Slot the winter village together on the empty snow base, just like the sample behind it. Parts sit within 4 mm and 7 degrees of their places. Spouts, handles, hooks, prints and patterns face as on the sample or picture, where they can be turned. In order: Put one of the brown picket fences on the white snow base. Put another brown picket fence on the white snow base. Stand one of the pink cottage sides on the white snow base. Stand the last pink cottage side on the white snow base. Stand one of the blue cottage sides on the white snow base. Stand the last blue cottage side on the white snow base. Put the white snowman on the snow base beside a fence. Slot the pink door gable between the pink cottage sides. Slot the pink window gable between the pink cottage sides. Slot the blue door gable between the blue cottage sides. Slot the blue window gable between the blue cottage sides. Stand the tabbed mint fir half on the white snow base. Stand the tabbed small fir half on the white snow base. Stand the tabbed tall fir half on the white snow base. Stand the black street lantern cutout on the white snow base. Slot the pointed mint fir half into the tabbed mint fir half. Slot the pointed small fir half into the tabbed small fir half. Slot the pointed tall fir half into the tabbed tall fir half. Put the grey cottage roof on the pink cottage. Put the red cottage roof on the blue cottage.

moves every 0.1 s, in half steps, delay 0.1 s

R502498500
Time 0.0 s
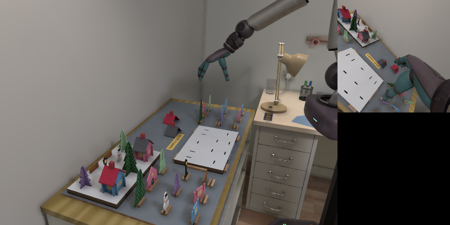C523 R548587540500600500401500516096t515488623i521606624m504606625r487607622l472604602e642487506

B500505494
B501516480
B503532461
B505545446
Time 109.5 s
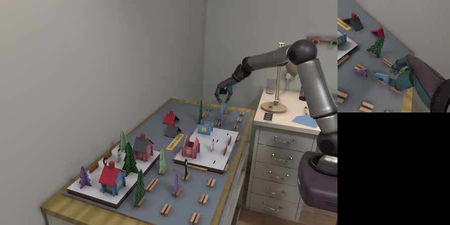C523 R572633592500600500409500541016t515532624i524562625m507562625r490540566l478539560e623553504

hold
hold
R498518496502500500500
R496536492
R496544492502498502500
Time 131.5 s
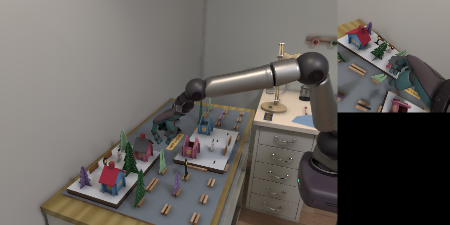C523 R491627470500600501409499540015t515532624i524562626m506562625r490540566l479539560e604554451

R496516490
hold
hold
hold
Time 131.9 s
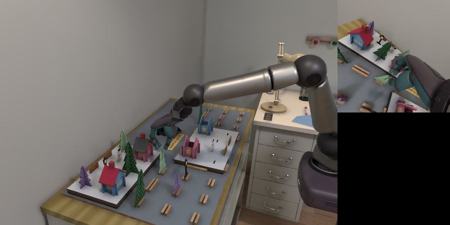C523 R490630468500600500409499541015t515532624i524562626m506562625r490540566l479539560e602556449

R502522502500500498500
R500544502
R500552502
R502544502
R504528502498500500500
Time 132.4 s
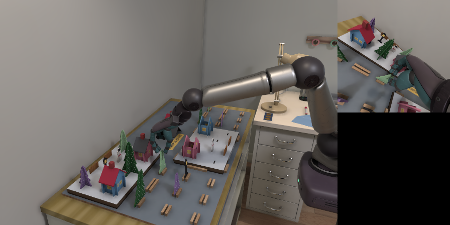C523 R490635468501600500409500541015t515532624i524562626m506562625r490540566l479539560e600557449

R504514502
hold
hold
hold
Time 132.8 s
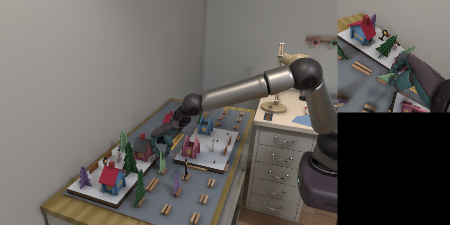C523 R490638468501600500409501541015t515532624i524562626m506562625r490540566l479539560e599558449

R502500500t500504500i500494500m500495500
hold
Rt500504500i500493499m500495500
Rt500504500i500493499m500495500
Rt500504500m500495500
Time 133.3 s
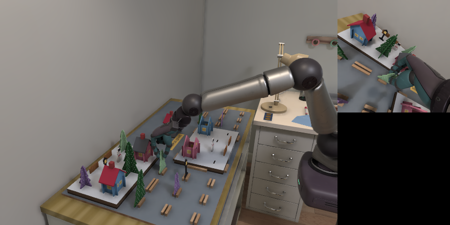C523 R490639468501600500409501541006t515535624i524556626m506558625r490540566l479539560e599558449

Rt500504500m500495500
Rt501503499i499499499m500499499
Rt501510496i498496498m500497497r500500498l500501498
R504484500t502516494i498493497m500494496r500500497l501500497
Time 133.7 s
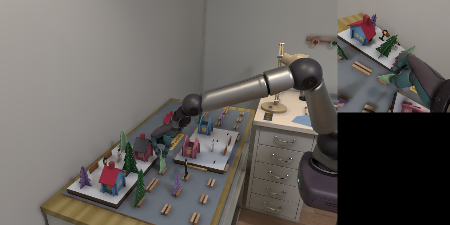C523 R490639468501600500409501541001t515537625i524553626m506553626r490540566l479539560e599558449

R506466500502500502500t502516494i498492497l501501497
R512438502i498491497m499493497r500500497l501501497
R524420505r500500497
R554414512500500504500l500500498
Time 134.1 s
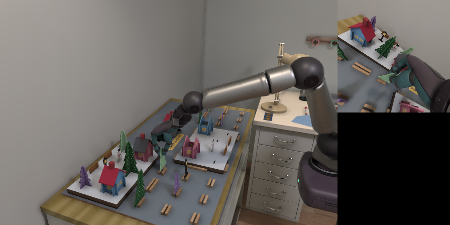C523 R490635468500600500409500541000t515539624i524553625m506553625r490540563l479540556e601557449

R588420517r500500497l500500498
R619440520502500504500
R639462522r500501497l500501498
R649482525502500502500
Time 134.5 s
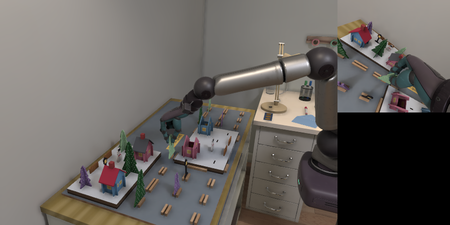C523 R500623470498600500409498541000t515539624i524552625m505553625r490540559l479540554e613549451

R653494527
R653502527500500502500m500494497r499501498l500501498
R647512527502500502500
R625532522502500502500
